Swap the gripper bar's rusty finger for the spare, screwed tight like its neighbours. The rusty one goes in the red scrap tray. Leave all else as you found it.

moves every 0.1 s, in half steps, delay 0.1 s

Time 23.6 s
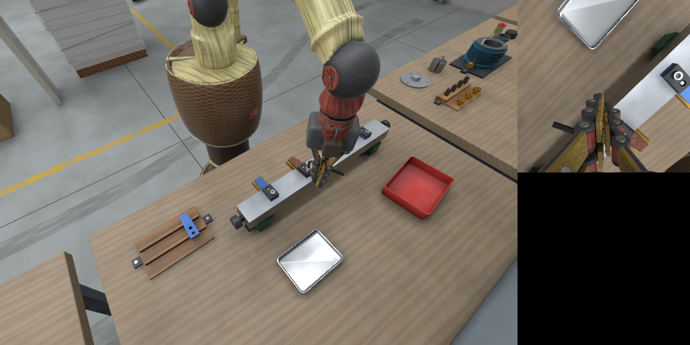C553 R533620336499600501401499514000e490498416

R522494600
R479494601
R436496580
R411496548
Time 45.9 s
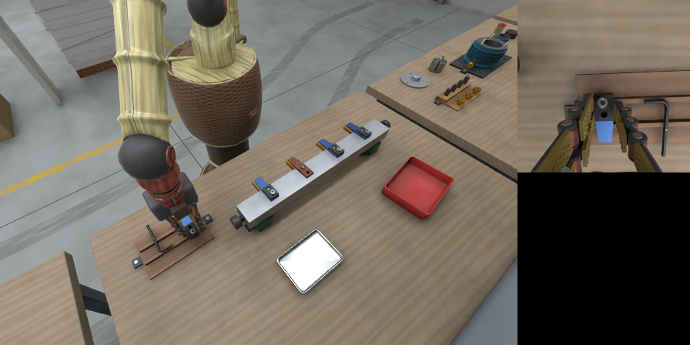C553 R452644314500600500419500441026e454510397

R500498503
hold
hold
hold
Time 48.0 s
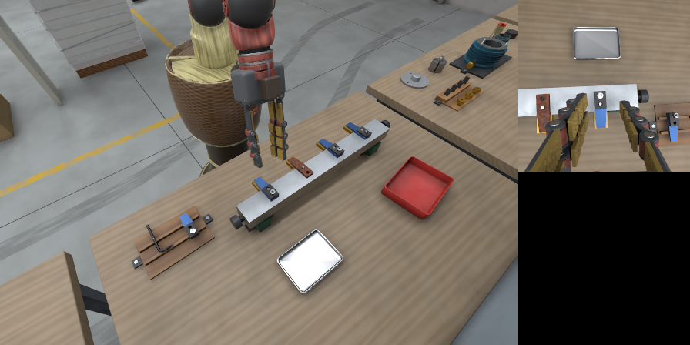C553 R506600339511593465419488443043e468478445

R592564551544500514500
R566578537539500514500
R535572524527500509500
R513550512514500505500
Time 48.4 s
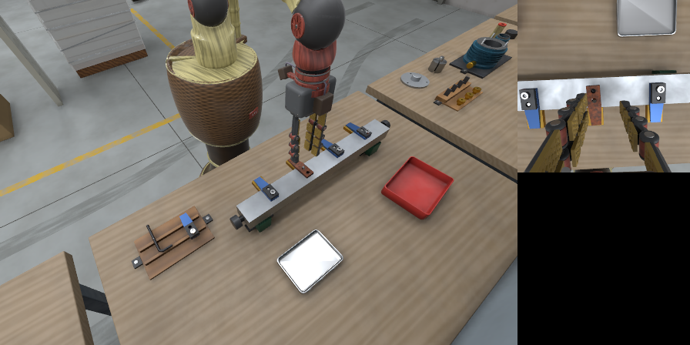C553 R526612349502600493419498441044e482486431

R499522507
hold
hold
R501498501
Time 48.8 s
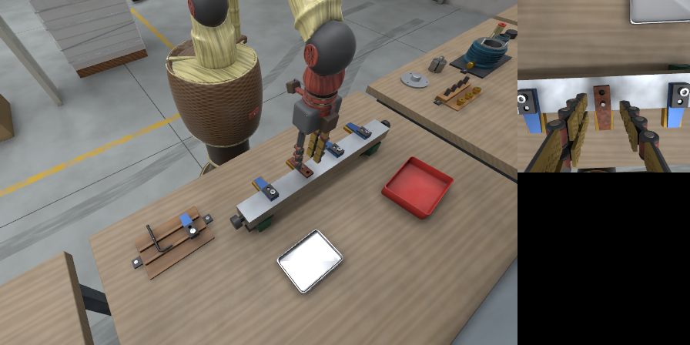C553 R528619350500600500419499441043e486490426

hold
hold
hold
R500496503
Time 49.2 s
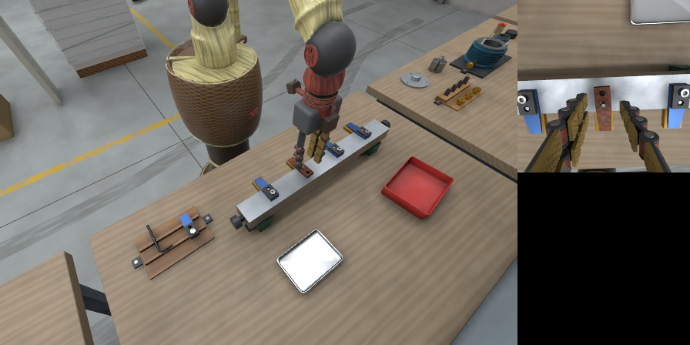C553 R528620350500600500419500441044e486490426

hold
hold
R500512503500500500493
R500526503
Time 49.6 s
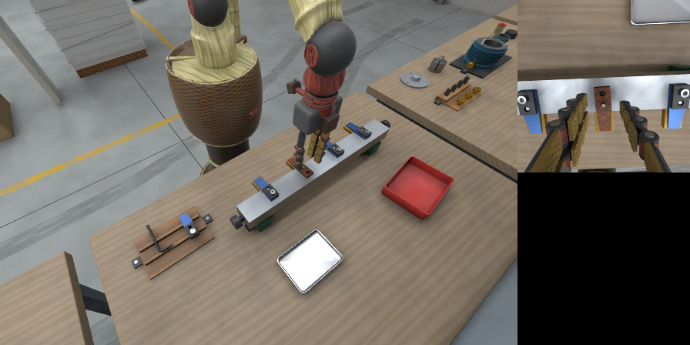C553 R528619350500600500419500441044e486490426

R499532504
R500526503
R499520504
R499514504
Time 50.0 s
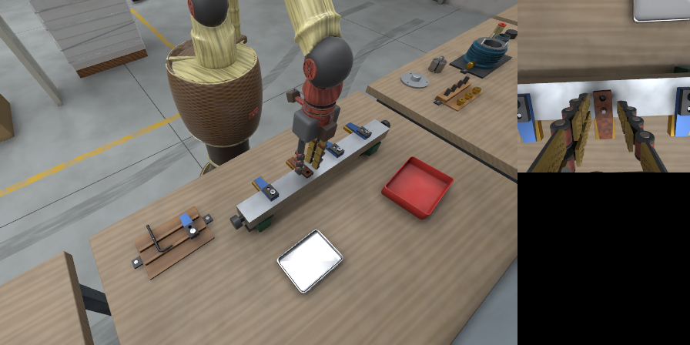C553 R528626350500600500419500441037e488493423

R497508503
hold
hold
R500496503500500500481
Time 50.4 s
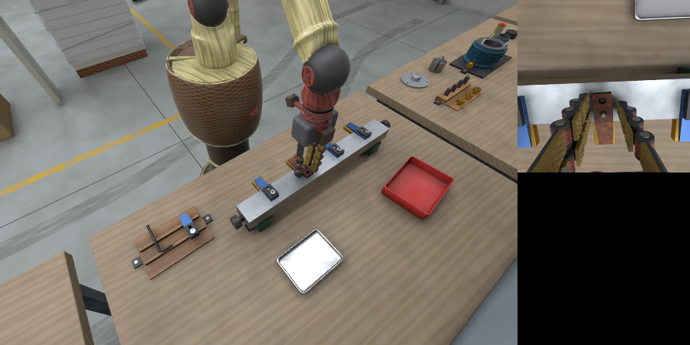C553 R528628350500600500419500441036e488494422

hold
hold
hold
hold
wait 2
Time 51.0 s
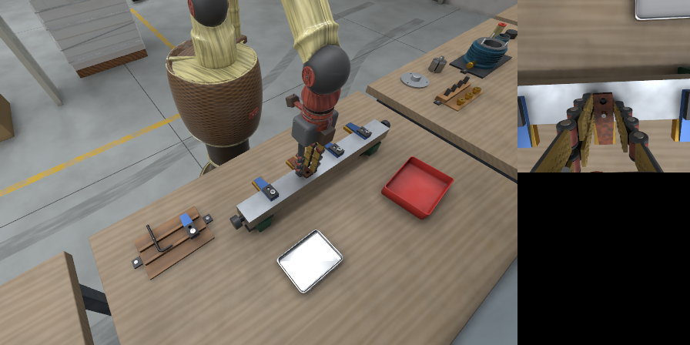C553 R528628350500600500419500441026e488494422

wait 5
R499494504
hold
hold
R499496504
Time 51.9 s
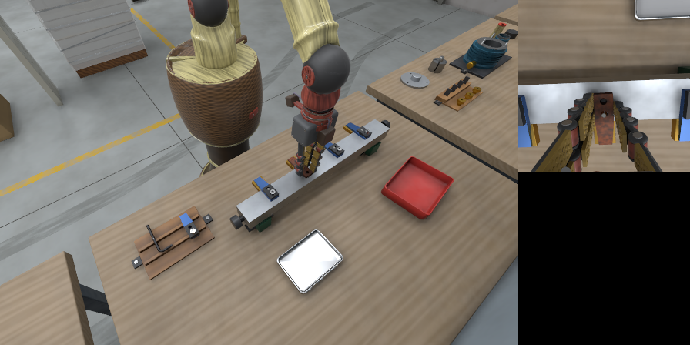C553 R528628350500600500419500441026e488494422

hold
R499494504
R499482504
R499468504
R500454503499500499500
R503444503497498497500
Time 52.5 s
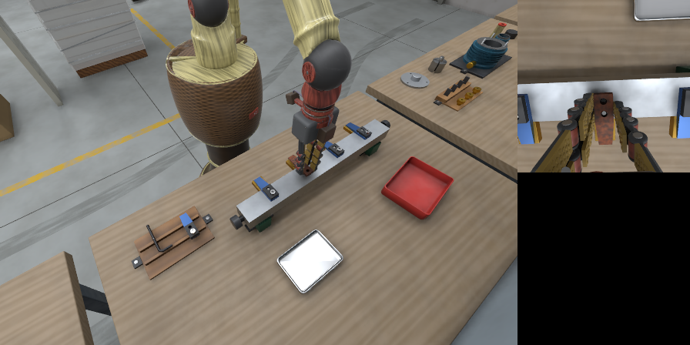C553 R528626350500600500419500441026e487492424

R520426499490498493500
R542410499484498488500
R575408496477496481500
R602420497474496478500
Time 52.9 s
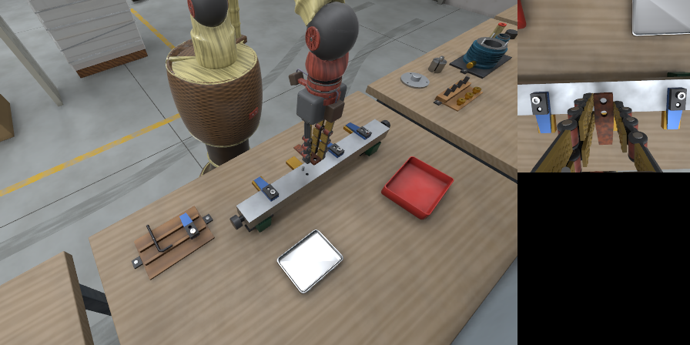C553 R532611350505600493420500440026e484486432

R622444496477496481500
R631466494481494482500
R636490493488494486500
R637502494494494492500
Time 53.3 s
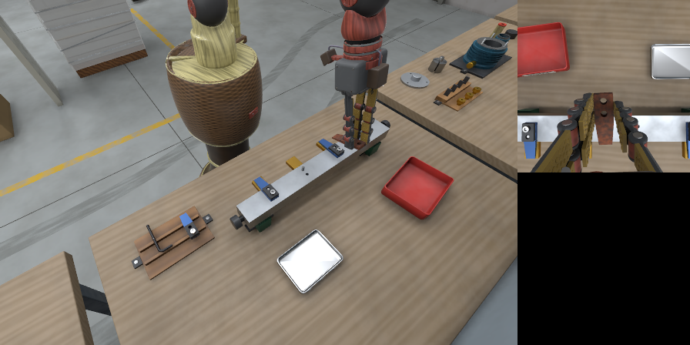C553 R556599348518596477422500438026e488484438

R633518495500494497500
R629530497506494503500
R620544497510494507500
R612554498515494511500
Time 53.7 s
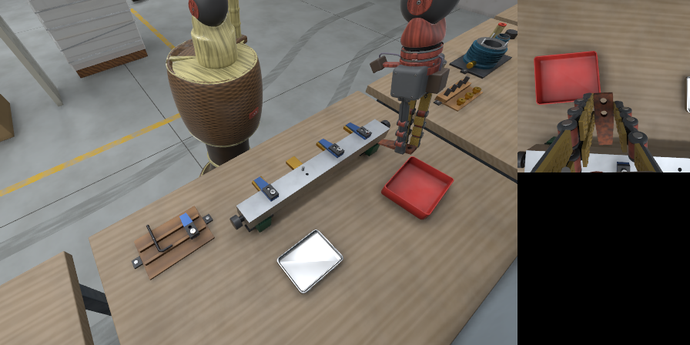C553 R585603346520595478424501435026e504493431

R592564498516496512500
R576568497516496515500
R564570499516496515500
R550576500515498514500
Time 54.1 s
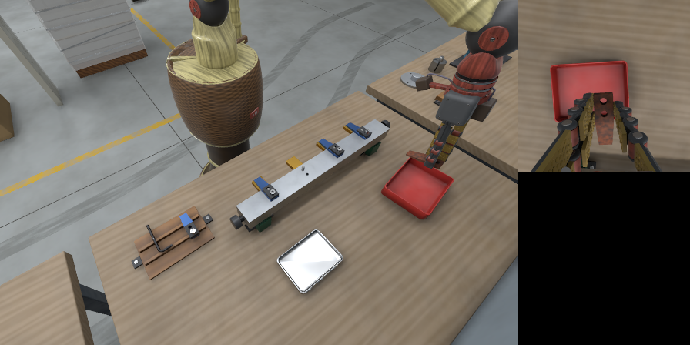C553 R606616345511599490427501432026e523515420

R535582500512498514500
R520570502507498510500
R506550503504500504500
R497522503
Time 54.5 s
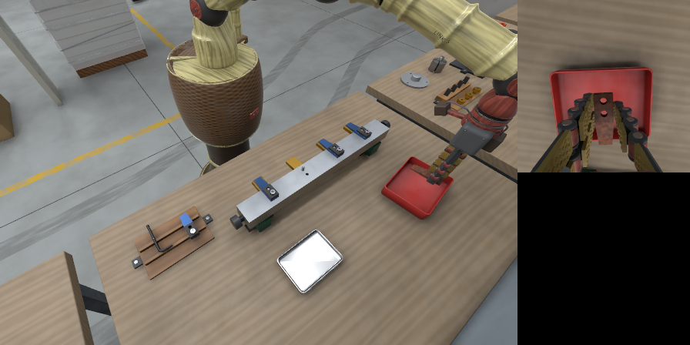C553 R615631345501600499428500431026e536540413

hold
hold
hold
hold
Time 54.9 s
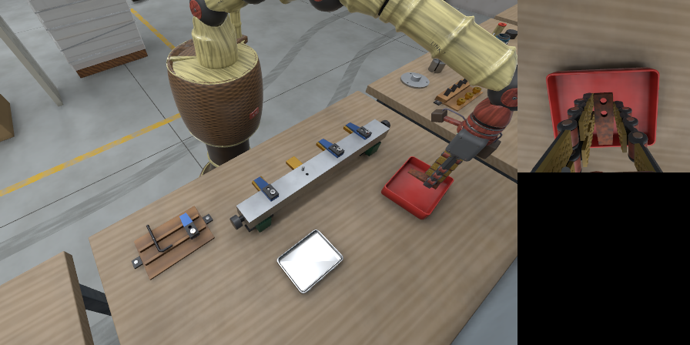C553 R615635345500600500427500431026e536543412

hold
R494496500
hold
hold
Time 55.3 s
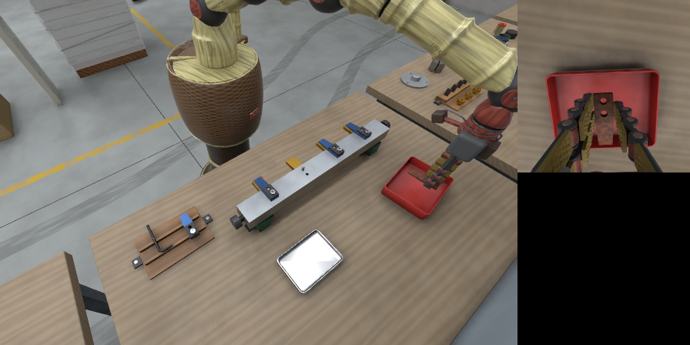C553 R615636345500600500427500431026e536543412

hold
R494512503
R493528504
R493542507
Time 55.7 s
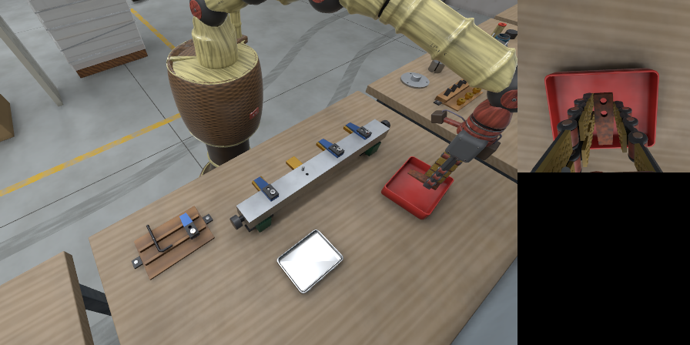C553 R615636345500600500427500431026e536544412

R495540506
R495532506
R496520504
R496512504
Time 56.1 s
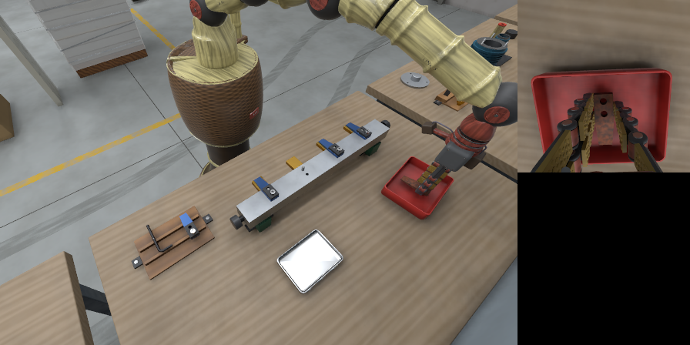C553 R614646345500600500427500431026e537547412

R496510502500500500518
hold
hold
R496498502
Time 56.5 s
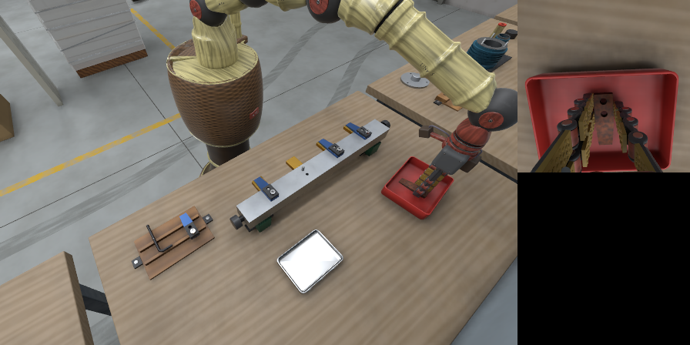C553 R614649346500600500427500431026e537549412

hold
hold
hold
hold
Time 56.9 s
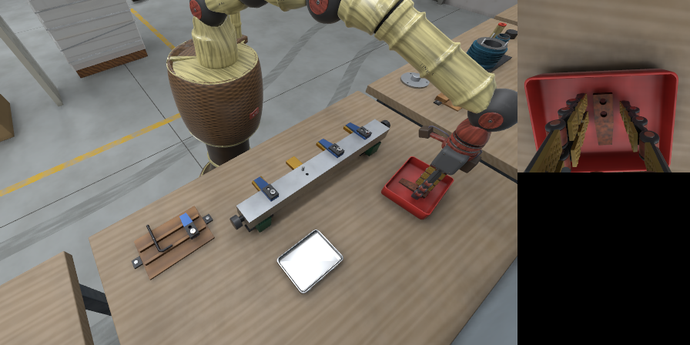C553 R614649345500600500427500431044e537549411

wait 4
R497478503
R497458503
R496442502
R490436502499500499500
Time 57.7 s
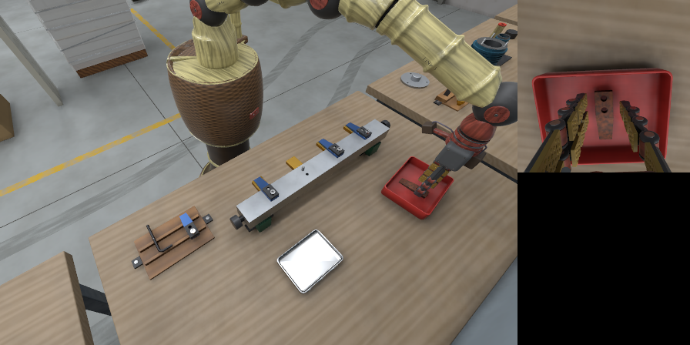C553 R615644346500600500427500431044e537546412

R483420498494500495500
R474406495491500492500
R453404492490502488500
R437410488487502485500
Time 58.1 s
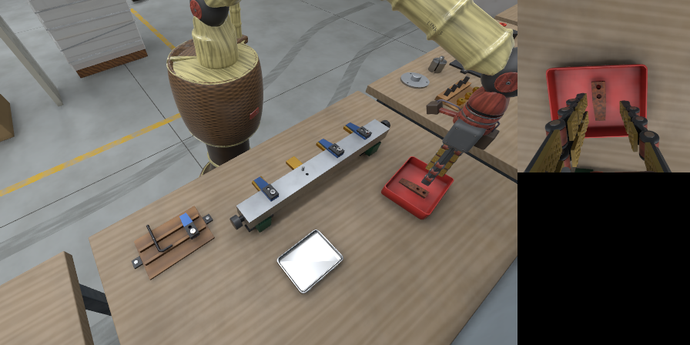C553 R611627345505600495427500431044e532531415

R420416483484502485500
R404424479483502486500
R390434477481502488500
R382442474483504489500
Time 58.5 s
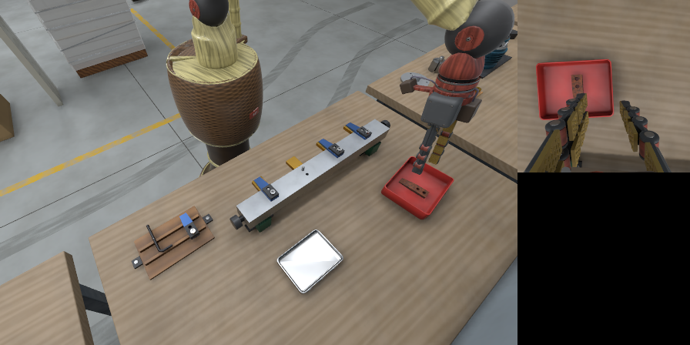C553 R593611341516597483426500432044e515507422

R376450475484504491500
R372458473484504493500
R372466473486504495500
R369472473489504498500
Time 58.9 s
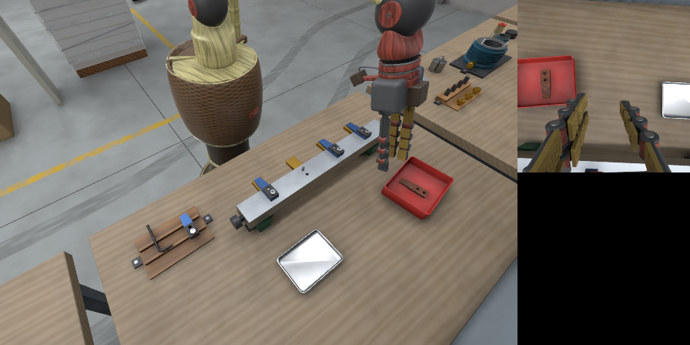C553 R570602337521593471425497434044e496491430

R369478473490504502500
R369484473492504503500
R369490473496504504500
R365496475497504506500
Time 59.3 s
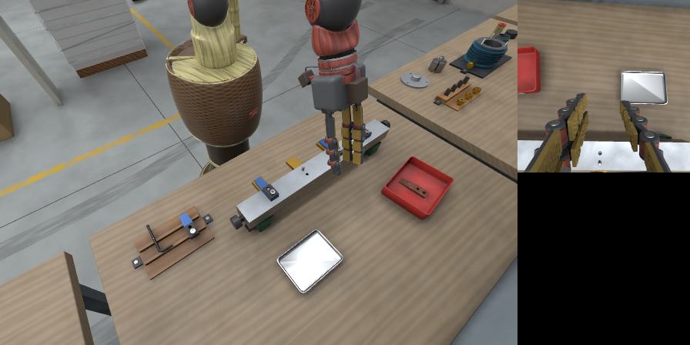C553 R539598330522590463423493437044e482484435

R366500473502504507500
R368504475503504508500
R368512475505504510500
R369518476509504511500
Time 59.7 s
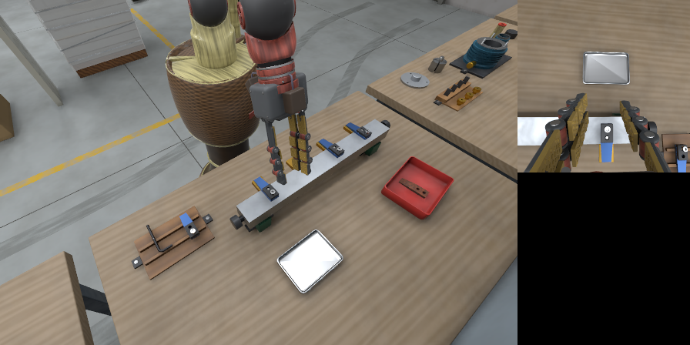C553 R511599325517592464422490439044e471481436

R369524476512504511500
R370530475515504514500
R373540477517504514500
R378548479522506512500
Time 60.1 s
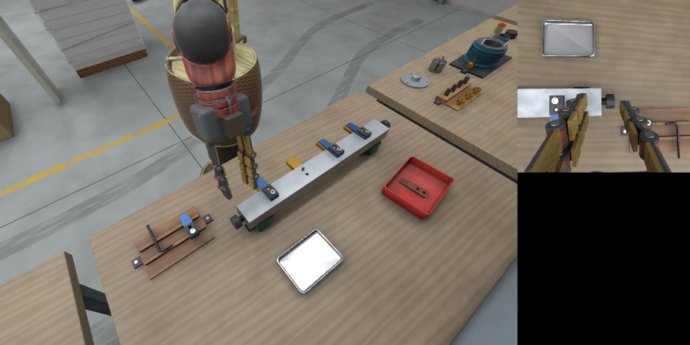C553 R483605320509596472421490439044e464484429

R383562481523504511500
R392574481526504510500
R410586485524504509500
R436590489520502508500
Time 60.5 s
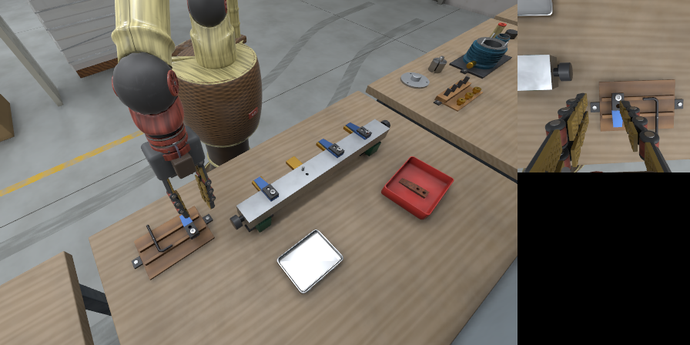C553 R459619316503599490420496441044e457493414

R460582499514500505500
R480562501509500503500
R492538503504502501500
hold
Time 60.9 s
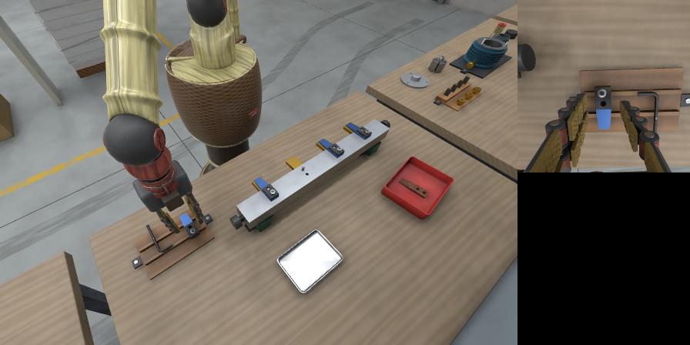C553 R451634314501600499420500441044e453505401

R500500503499500501500
hold
hold
hold
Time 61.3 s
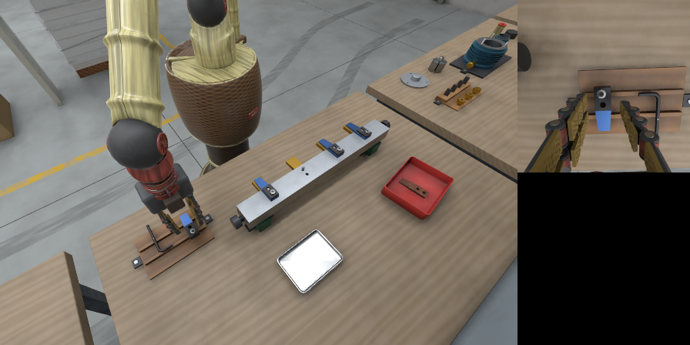C553 R451637315500600500419500441044e453506400

Re501498482
R503496503
hold
hold
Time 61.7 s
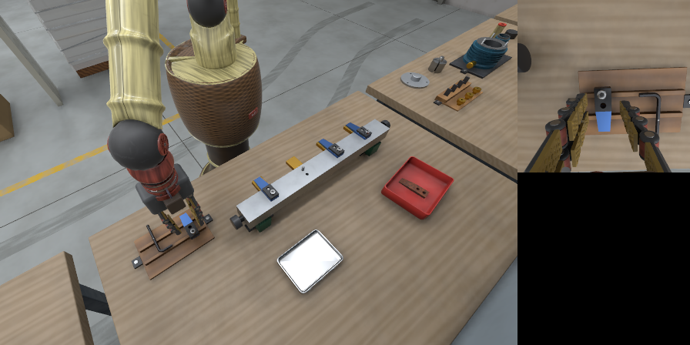C553 R451637314500600500419500441044e453506400

hold
R500510503500500500492
R500524503
R500532503
R500526503
